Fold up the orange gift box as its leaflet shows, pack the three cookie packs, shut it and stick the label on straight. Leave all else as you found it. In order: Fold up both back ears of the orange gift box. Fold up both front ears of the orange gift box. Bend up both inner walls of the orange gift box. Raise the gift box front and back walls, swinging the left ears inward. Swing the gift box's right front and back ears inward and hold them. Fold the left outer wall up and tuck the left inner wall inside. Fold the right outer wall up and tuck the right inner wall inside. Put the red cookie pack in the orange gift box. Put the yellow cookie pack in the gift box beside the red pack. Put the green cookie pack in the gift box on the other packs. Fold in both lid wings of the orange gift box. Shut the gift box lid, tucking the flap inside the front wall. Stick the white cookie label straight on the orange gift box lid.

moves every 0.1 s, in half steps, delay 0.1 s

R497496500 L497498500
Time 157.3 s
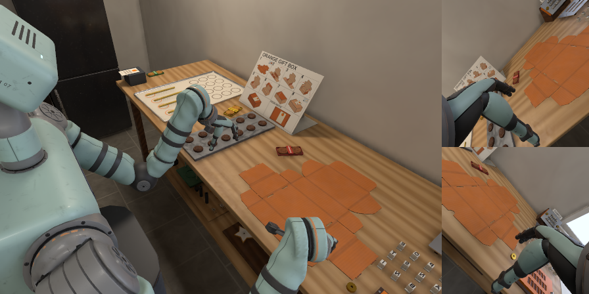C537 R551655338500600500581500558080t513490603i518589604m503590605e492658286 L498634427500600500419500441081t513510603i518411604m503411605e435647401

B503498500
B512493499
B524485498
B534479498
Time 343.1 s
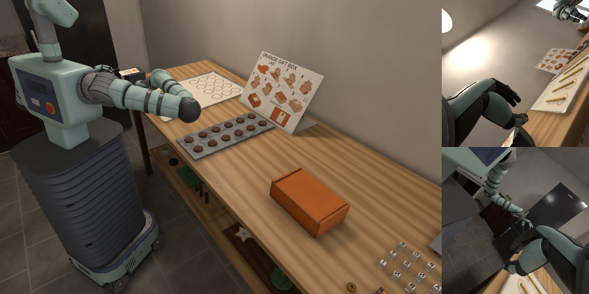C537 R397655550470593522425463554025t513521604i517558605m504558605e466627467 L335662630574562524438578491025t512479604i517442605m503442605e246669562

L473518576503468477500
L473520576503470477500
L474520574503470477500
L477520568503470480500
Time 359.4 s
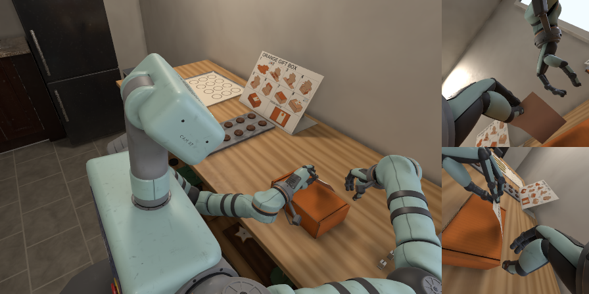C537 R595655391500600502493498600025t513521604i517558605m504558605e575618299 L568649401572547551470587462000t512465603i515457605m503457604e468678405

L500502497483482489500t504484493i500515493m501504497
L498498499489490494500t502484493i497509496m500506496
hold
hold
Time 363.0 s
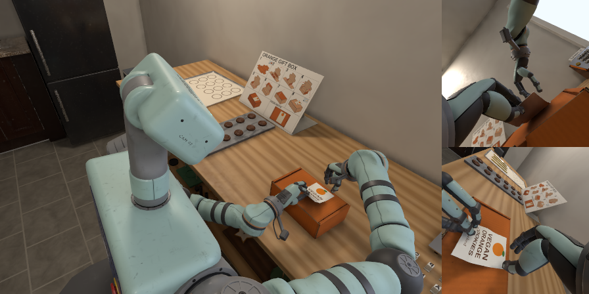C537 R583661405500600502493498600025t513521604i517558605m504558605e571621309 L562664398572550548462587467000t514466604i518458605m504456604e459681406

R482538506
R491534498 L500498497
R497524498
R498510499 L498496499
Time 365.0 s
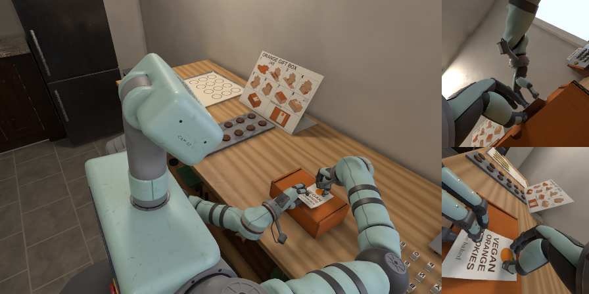C537 R580669408500600502493498600024t512521605i518558605m504558605e569626313 L561666397572550548462586467017t513478605i518448605m504448605e458681406

Rm499502501 Lt500501500
Rt502500500
Lt500499500
R500508497 L489496494t500498500
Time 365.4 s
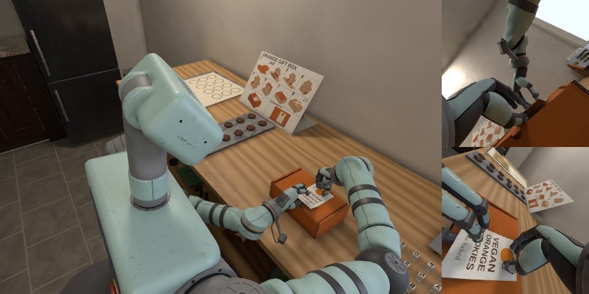C537 R580669408500600502493498600025t512521605i518558605m503558605e569626313 L561666397572550548462586467019t513479605i518448605m504447605e458681406

L474496485t500497500
L463494476e478508495
R500508497 L457492471t499498499
R501498496t495501500m500502500 L456488485500508503500t498498499
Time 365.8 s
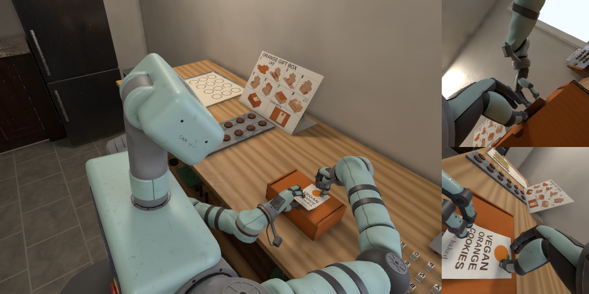C537 R579669408500600502493498600026t519520605i518558605m503559606e569626313 L557666394572550548462587467017t514477605i518448605m504447605e455682405

R501482496t493501499m501500499 L454482512499522507500
R485472490t494501499m501499499 L455480531498532512500t498498499
R457478474t498500500 L457480538499534514500e448458601
R452496470m500499500 L459480536500534513500
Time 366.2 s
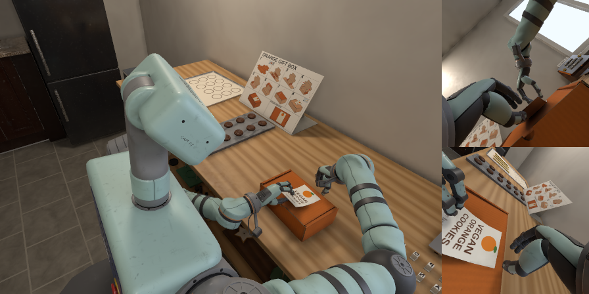C537 R577665406500600502493498600025t512521604i518558605m504559605e570624311 L548663397576555534451583475015t512475604i518448605m504447605e445681415

R472512480 L463478534500536513500
R491522493 L464480535499536514500
R498524496 L464482535497534513500t500501500
R498506499 L464482535498534512500t500501501e447386586
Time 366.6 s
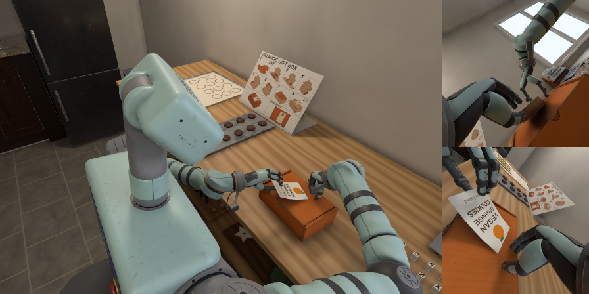C537 R572669403500600502493498600025t512520604i518558605m504558605e571626306 L539660405576563513438577490014t512474604i518448605m504447605e434666438

R498482499 L463480534500534513500e449374574
R483472489t501500500 L470484528498526512500
R455478467 L486490512t501500500
R451496461 L497496500502504501500
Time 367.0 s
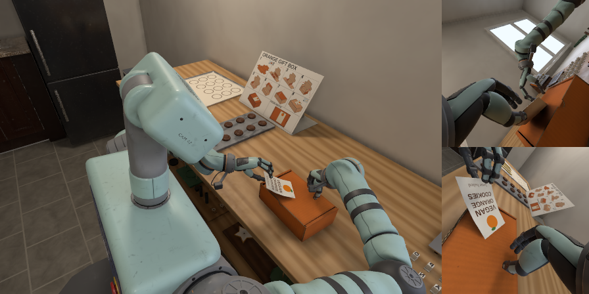C537 R569666402500600502493498600025t512520604i518558605m504558605e572624305 L533657411572569497431572503015t512475605i518448605m504447605e423642453

R472512478
R489522491 L500498497500500500500
R497526498
R498518499
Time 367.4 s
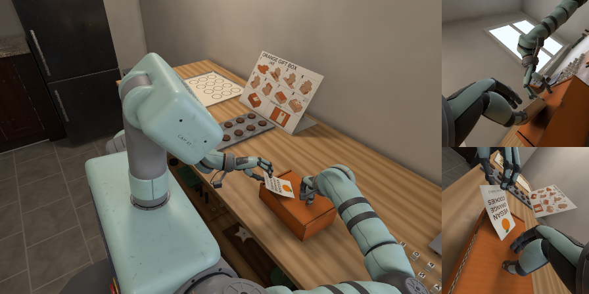C537 R564669398500600502493498600025t513521604i518558605m504558605e573626301 L533657411572569496431572504015t513475604i518448605m504447605e422640453

R500512497
L501498498
Lt501501500
hold
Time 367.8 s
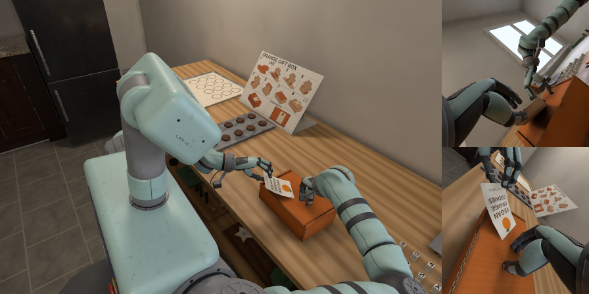C537 R564669398500600502493498600025t512520604i517558605m503558605e572627301 L532657411572569496431572504015t513475604i518448605m504447605e422641453

hold
hold
L501498498
L504498498
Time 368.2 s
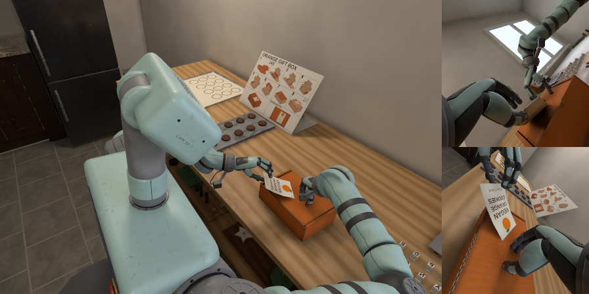C537 R564669398500600502493498600025t513520604i518558605m503558605e572627301 L532657411572569496431572504016t513476604i518448605m504447605e423641453

Rt500501501m500501501 Lt499499500
hold
Ri501500501 L498498499
hold
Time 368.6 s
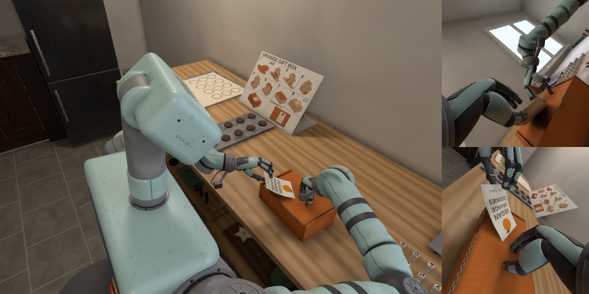C537 R564669398500600502493498600025t513521605i518558605m503558605e572626301 L533657411572569496431572504015t513476604i518448605m504447605e423641453

R501500496t501496500i500504500m500505501 L499496502502502501500t500505500i500495500m500495500
R503468490t501488500i500511499m500512500 L493490505501508506500t500513500i500489500m500489500
R505442474t501483500i499515499m500516500 L489484507501512508500t500520499i500484500m500485500
R511444445t500490500i500510500m500509500 L485482506503512510500t500521498i500486500m500487500
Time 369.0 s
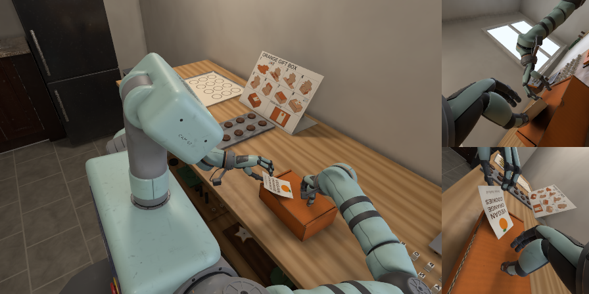C537 R565665396500600502493498600038t513514605i518565605m503566606e573625300 L532656412570571494429570507030t513483605i518441605m504440605e422637454

R515458423i500503500m500503499 L483482505503514510500t500517498
R518466412t499500499 L485482506503514510500t500511498m500496500
R520470411m500499500 L485482509503514510500t501505499
R521470415 L487484510501514511500t501500500
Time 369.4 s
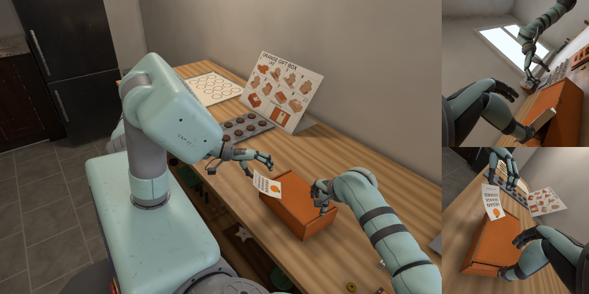C537 R568657380501600502493498600051t513508605i518571605m503571605e576619286 L529653414563576488425564515060t513502603i518430605m504430605e420624458

R521470415 L487484510501514511500t500497501
R521468412 L487484510503514510500t500495501
R516474426 L487484507501510508500t499495501
R507486459 Lt499495501
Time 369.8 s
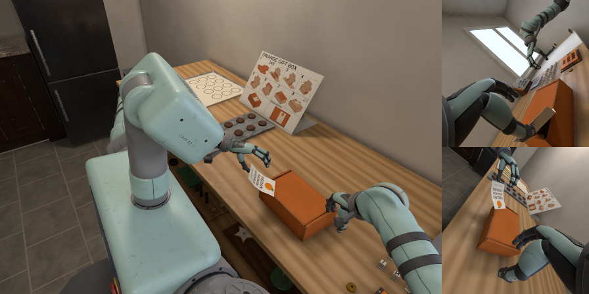C537 R572650362501600502493498600050t513508604i518571605m503571605e574613267 L526650416556581483422558524057t513499603i518429605m504429605e419610459

R503494487 L497496500500502500500t499496501
Lt500496500
Lt500497500
Lt500497500
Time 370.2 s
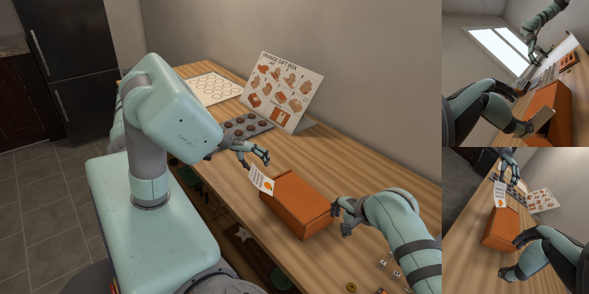C537 R573649359500600502493498600051t513508604i518571605m503571605e573612262 L525649416555582482422558525052t513494604i518429605m504429605e419607458

hold
R499498494 L495496496
L495496496
hold
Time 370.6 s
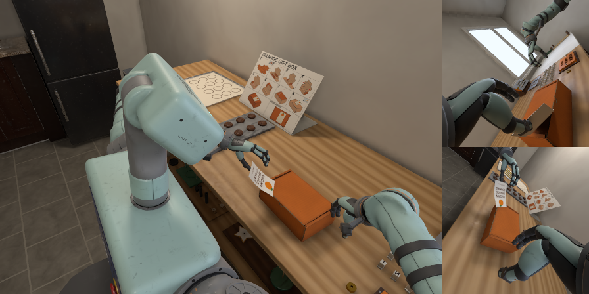C537 R573650359500600502493498600051t513508604i518571605m503571605e573612262 L525649416555582482422558525050t513492604i518429605m504429605e419607458

R498496499 Lt500501500
L498498499
hold
L501494496498500496500t500495500i500504500m500504500
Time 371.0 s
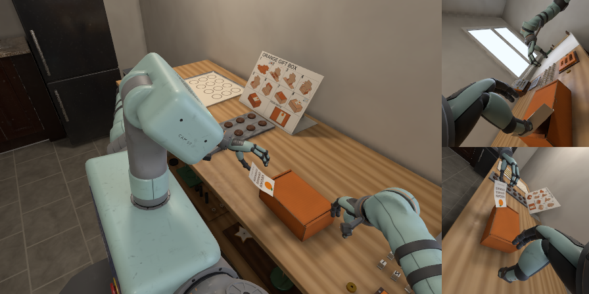C537 R573649359500600502493498600051t513508604i518571605m503571605e573612262 L525649416555582482422558525051t513493604i518429605m504429605e419607458

L511486493495502483500i500505500m500505500
L519482492493500474500t500494500m500505500
L525484491492494471500t500495500i500505500m500505500
L530486491496486473500t500496500i500505500m500505500
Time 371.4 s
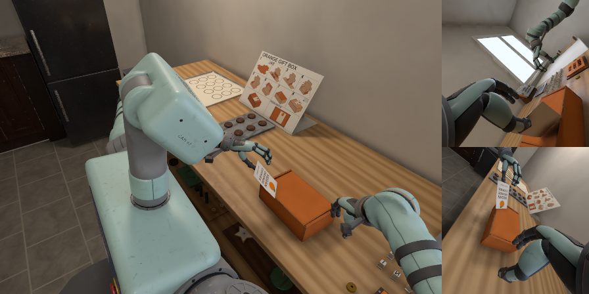C537 R573649359500600502493498600051t513508604i518571605m503571605e573612262 L529646415565573479431568522041t513488604i518434605m504434605e418616458

L535490485497478478500t500496500i500505500m500505500
L539494480498474480500t500496500i500505500m500505500
L540496478496472482500t500496500i500505500m500505500
L539496477496472482500t500496500i500505500m500505500e551600461
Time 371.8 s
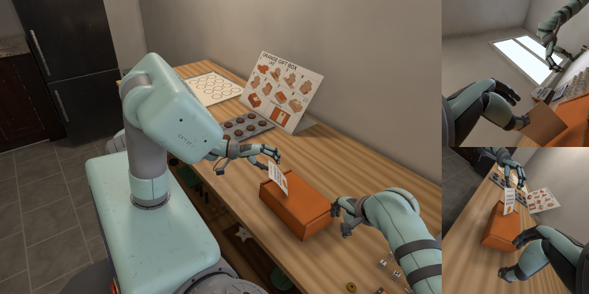C537 R573649359500600502493498600051t513508604i518571605m503571605e573612262 L537645412579561489440580510030t513483604i518440605m504440605e422638454

L536496477499472482500t500496500i500506500m500505500
L533496475500472484500t500496500i500506500m500505500
L528498474500470490500t500496500i500506500m500505500
L527498473501468493500t500496500i500506500m500505500
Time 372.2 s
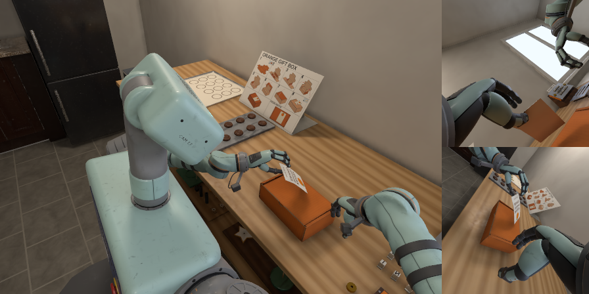C537 R573649359500600502493498600051t513508604i518571605m503571605e573612262 L546644408586551506449586496019t513479604i518447606m504446605e434659444

L525498471502466494500t500496500i500506500m500505500
L522498469501466496500t500496500i500506500m500505500e561556420
L519498469501468496500t500495500i500506500m500505500
L521498471502468497500t500495500i500505500m500505500
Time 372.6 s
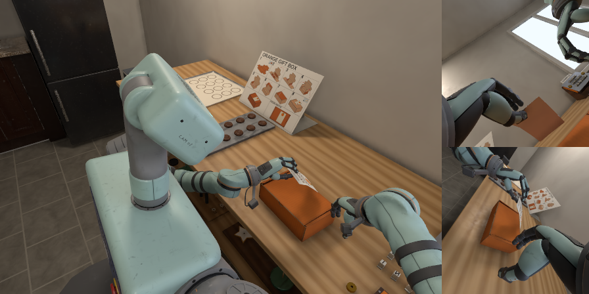C537 R573649358500600502493498600051t513508604i518571605m503571605e573612262 L551644402584547528455588485009t513474605i518454606m504452605e446674427

L521498471501468498500t500495500m500505500
L515498474500472497500t500495500
L507498485t500495500
Lt500499499i500503499
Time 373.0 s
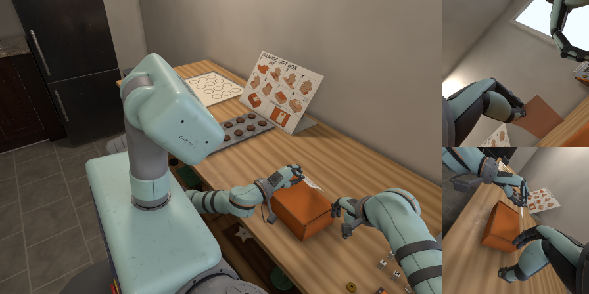C537 R573649358500600502493498600051t513508604i518571605m503571605e573612262 L555645397576546546461589476000t513469605i518458606m504457606e457681408

L496496502500500500500t500495498i499506498m500502499
Lt500491497i499508497m500504498
Lt501488496i499508497m500504497
Li499507497
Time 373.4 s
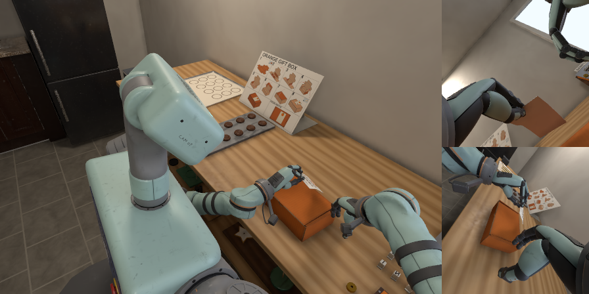C537 R573649358500600502493498600051t513508604i518571605m503571605e573612262 L555644397576546546461589476000t513469605i518460605m503458606e458681407

Lt501488496m500504498
L498498503
hold
hold
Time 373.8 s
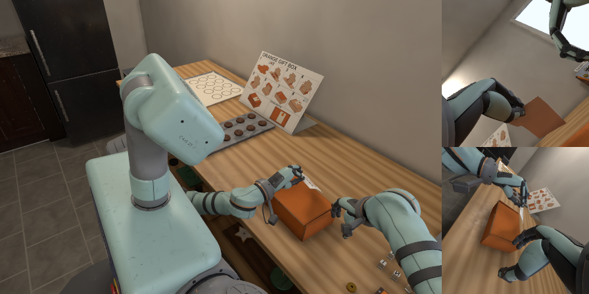C537 R573649358500600502493498600051t513508604i518571605m503571605e573612262 L555645397576546546461589476000t513468604i518460605m503458605e457681407

Lm501504498
hold
R497498500t500503500i500498500m500498500
R504498524500502500500t500508500i500492500m500493500 L497500500497498498500
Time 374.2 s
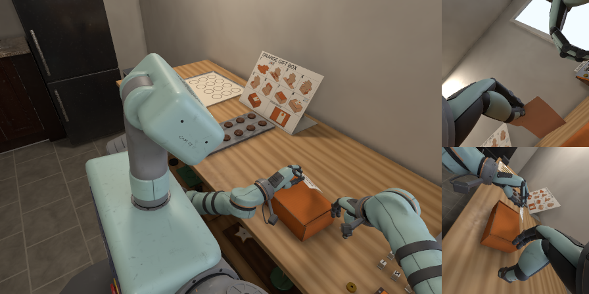C537 R573649358500600502493498600050t513508604i518571605m503571605e573612262 L555645397576546546461589476000t513468604i518460605m503458605e457681407

R511500554t500513500i500488500m500488500 L497506500495498496500
R515504568t500506500i500496500m500498499 L498510503494498495500
R518506571498502499500t500499500i500499500m500499500 L496512505492498497500
R521508567t500502500i500497500m500496500 L496510502492498497500
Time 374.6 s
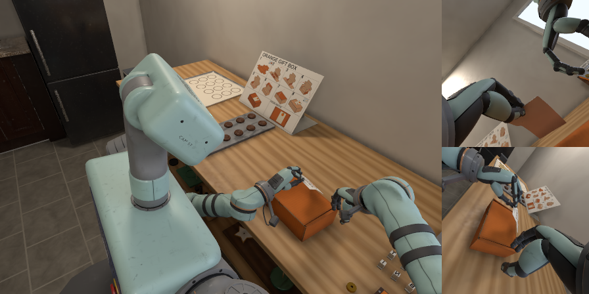C537 R576651369500600501494499600033t513517604i518562605m503564605e575614271 L555646397577545546464589472000t513468604i518460605m504458605e457682406

R523510564m500495500 L497508500494496495500e498502496
R524512563m500495500 L497510500494496495500
R526514561t500504499i500497499m500498499 L497510500492498497500
R516508541t501516496i500489497m500494498
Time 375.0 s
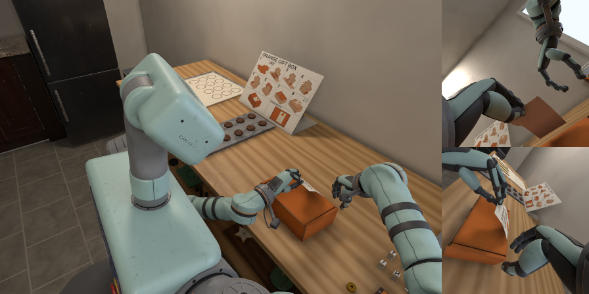C537 R582654384500600501494499600027t513519604i518559605m504559605e576616287 L555649397577546545467588467000t513468604i518460605m504458605e455682404

R505500517t500501500i500500501m500499500 L497500500498500499500
Rt500506500i500496500m500497500
Rt499493502i500505501m500502501
R497498498
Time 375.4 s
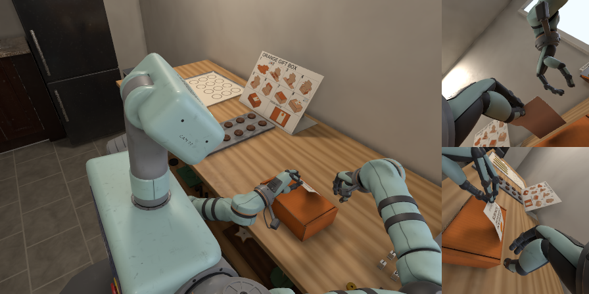C537 R584655387500600501494499600017t513525603i518554605m504556605e576617292 L555650398577546544468588465000t513468604i518460605m504458605e455683403

Rt500495501
hold
L498500499
L498500499
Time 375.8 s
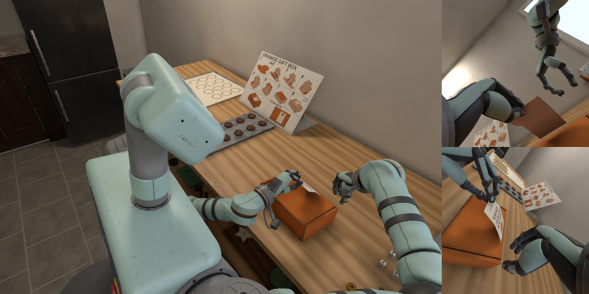C537 R584655387500600501494499600024t513520605i518558605m503558605e576617292 L555650398577546544468588465000t513468604i518460605m504458605e455683404

L497502500
L499504502
L497506500
R491500508 L494512498
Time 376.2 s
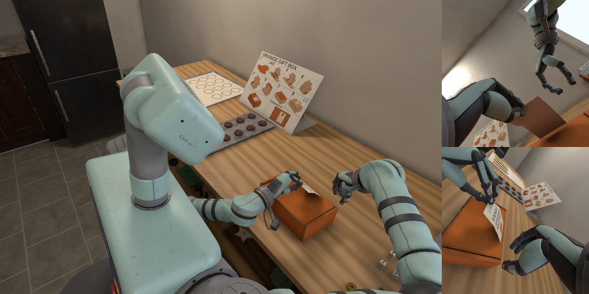C537 R584655387500600501494499600025t513520605i518558605m503558605e576617292 L555651398577546544468588465000t513468604i518460605m504458605e454683404

R475508529 L488524493
R461516546 L483534489
R455520554 L480536489
R455520554 L481536492e479504501
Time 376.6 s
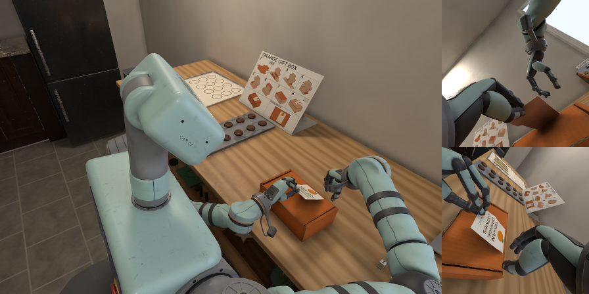C537 R579658395500600501494499600025t513520605i518558605m503558605e575619297 L553658396577546544468588465000t513468604i518460605m504458605e450684403

R456520552e486506550 L485534493e483502502
R462524541 L489528494e486502499
R474534520 L494514495e494500498
R485538503 Lt502489496
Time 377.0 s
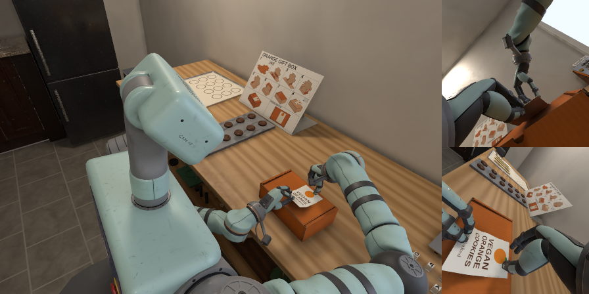C537 R570664405500600501494499600025t513520605i518558605m503558605e572620308 L550665395577546544468588465000t513468604i518460605m504458605e446685403

R494530498
R497520498
hold
R500508497
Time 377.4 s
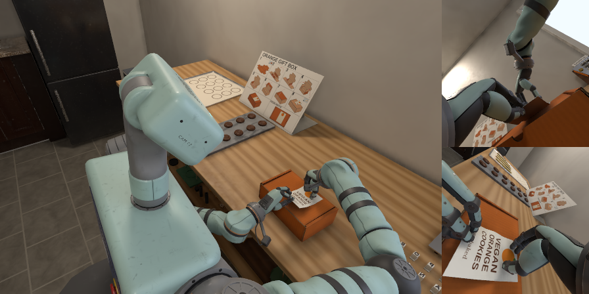C537 R569669405500600501494499600024t512520604i518558605m503558605e571624308 L550665395577546544468588465000t513468604i518460605m504458605e445685403

hold
hold
R501492498
R495478496t501500500m500501501
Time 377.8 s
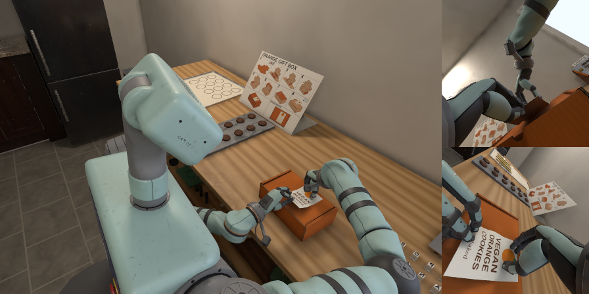C537 R569669405500600501494499600024t512521604i518558605m504558605e571624308 L550665395577546544468588465000t513468604i518460605m504458605e445685403

R477474484
R458486472
R465502477
R485514490
